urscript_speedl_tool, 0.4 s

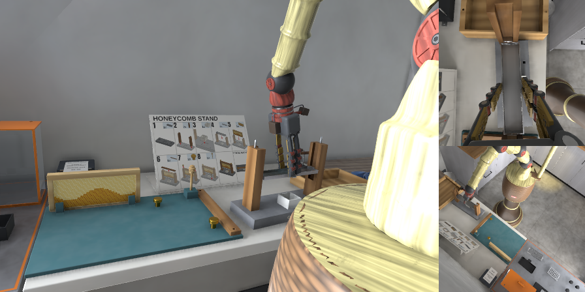R 241 266 881, 23 96 13, 47 0 -88, 49. Base. Camera 1272, 2 24 97, 100 -7 0

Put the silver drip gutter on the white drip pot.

speedl(in_tool([-0.019, 0.001, 0.073, 0.00, 0.00, 0.00]), a=5)
rq_move(178)
set_base([0.000, 0.000, 0.000])
